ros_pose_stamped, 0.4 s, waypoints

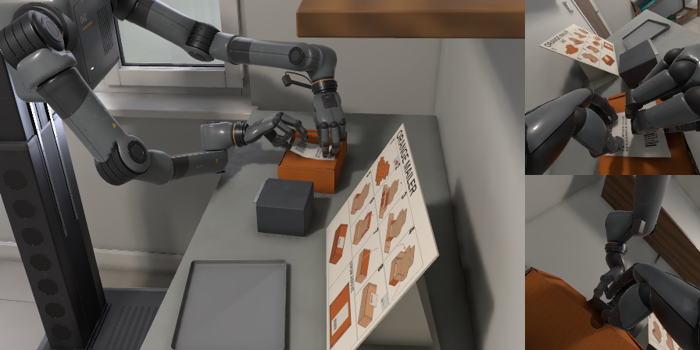R 589 40 92, 85 -13 -51, 51 -4 86, 18, tips 17 27 123, 25 62 124, 6 62 125, -13 40 65. L 655 26 82, 0 1 -100, -30 95 1, 30, tips 17 -24 124, 26 -71 125, 6 -70 124, -13 -40 66. Base. Camera 647 -1302 778, -10 86 -50, 99 9 -5
right_pose: {position: {x: 0.5893, y: 0.0403, z: 0.0925}, orientation: {x: 0.649, y: 0.580, z: 0.312, w: 0.382}}
right_gripper: {position: 0.0184}
right_thumb: {thumb_x: 0.0167, thumb_y: 0.0269, thumb_z: 0.1234}
right_index: {index_x: 0.0248, index_y: 0.0617, index_z: 0.1242}
right_middle: {middle_x: 0.0056, middle_y: 0.0618, middle_z: 0.1247}
right_ring: {ring_x: -0.0131, ring_y: 0.0400, ring_z: 0.0649}
left_pose: {position: {x: 0.6554, y: 0.0264, z: 0.0818}, orientation: {x: -0.152, y: 0.988, z: 0.004, w: 0.001}}
left_gripper: {position: 0.0303}
left_thumb: {thumb_x: 0.0165, thumb_y: -0.0236, thumb_z: 0.1239}
left_index: {index_x: 0.0257, index_y: -0.0705, index_z: 0.1247}
left_middle: {middle_x: 0.0056, middle_y: -0.0702, middle_z: 0.1242}
left_ring: {ring_x: -0.0131, ring_y: -0.0403, ring_z: 0.0664}
base: {forward: 0.0000, left: 0.0000, turn_left: 0.000}

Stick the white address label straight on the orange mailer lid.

right_pose: {position: {x: 0.5704, y: 0.0438, z: 0.0957}, orientation: {x: 0.649, y: 0.580, z: 0.312, w: 0.381}}
right_gripper: {position: 0.0290}
right_thumb: {thumb_x: 0.0167, thumb_y: 0.0207, thumb_z: 0.1235}
right_index: {index_x: 0.0250, index_y: 0.0677, index_z: 0.1250}
right_middle: {middle_x: 0.0056, middle_y: 0.0673, middle_z: 0.1249}
right_ring: {ring_x: -0.0131, ring_y: 0.0402, ring_z: 0.0667}
left_pose: {position: {x: 0.6548, y: 0.0271, z: 0.0766}, orientation: {x: -0.154, y: 0.988, z: 0.004, w: 0.000}}
left_gripper: {position: 0.0307}
left_thumb: {thumb_x: 0.0190, thumb_y: -0.0236, thumb_z: 0.1229}
left_index: {index_x: 0.0253, index_y: -0.0698, index_z: 0.1248}
left_middle: {middle_x: 0.0056, middle_y: -0.0716, middle_z: 0.1247}
left_ring: {ring_x: -0.0132, ring_y: -0.0404, ring_z: 0.0665}
base: {forward: 0.0001, left: 0.0000, turn_left: 0.000}
